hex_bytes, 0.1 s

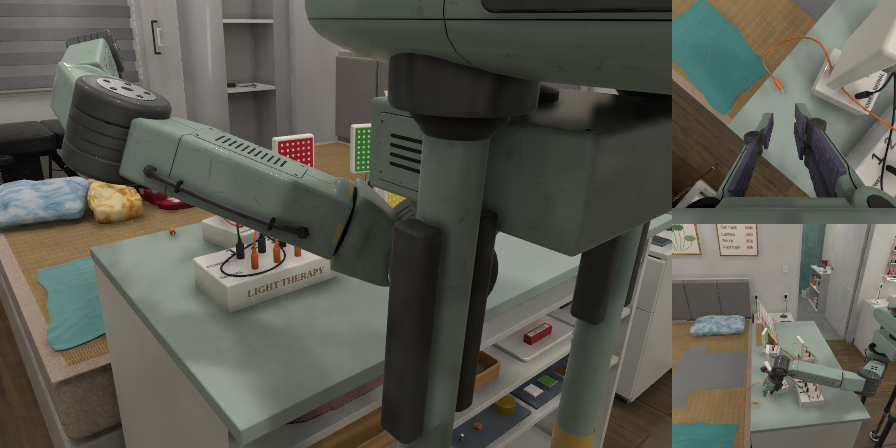R -356 282 966, 10 92 37, 98 -2 -21, 27. Base. Camera 1272, 0 36 93, 100 -1 0

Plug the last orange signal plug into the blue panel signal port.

8697CF854848798747C69800800800
